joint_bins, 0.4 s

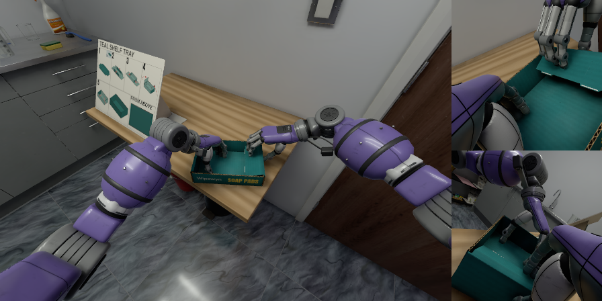R joints 81 39 -55 71 117 -64 -75, 565 -106 50, 5 39 -92, 10 92 39, 34, tips 15 22 124, 17 71 125, 3 71 125, -12 71 121. L joints 62 18 -32 93 40 -72 9, 563 29 18, -7 -19 -98, -87 50 -4, 66, tips 16 -5 124, 21 -87 125, 5 -87 125, -12 -88 121. Torso joints 395. Base. Head 0 46. Camera 177 0 475, 70 0 -72, 0 -100 0

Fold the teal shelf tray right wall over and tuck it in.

123 129 132 129 133 130 124 130 128 125 128 130 129 128 128 131 128 128 129 128 128 128 128 128 128 128 128 174 128 128 128 128 128 128 128 128 128 128 128 128 128 128 128 128 128 128
